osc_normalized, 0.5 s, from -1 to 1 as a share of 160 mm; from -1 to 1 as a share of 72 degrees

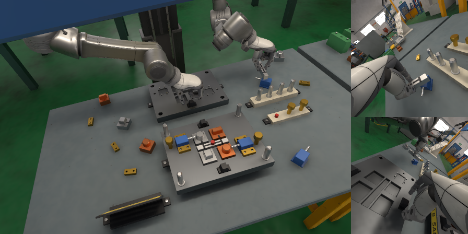R 487 -5 65, -3 1 -100, 2 100 1, 32, tips 13 17 134, 16 84 135, 7 47 77, -11 44 71. L 425 335 75, 1 9 -100, -16 -98 -9, 2, tips 16 -36 134, 18 -61 135, 7 -47 73, -11 -45 63. Base. Camera 1077 -161 643, -67 9 -74, 26 96 -11

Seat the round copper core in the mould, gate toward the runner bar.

[0.220, -0.379, 0.247, 0.001, -0.003, -0.189, 0.44, 0.003, 0.008, -0.001, 0.005, -0.008, -0.002, 0.000, 0.000, 0.000, 0.000, 0.000, 0.000, -0.065, -0.762, 0.015, -0.004, -0.001, -0.403, 1.00, 0.000, 0.000, 0.000, 0.000, 0.000, 0.000, 0.001, -0.007, -0.022, 0.000, -0.005, -0.017, 0.000, 0.000, 0.000]
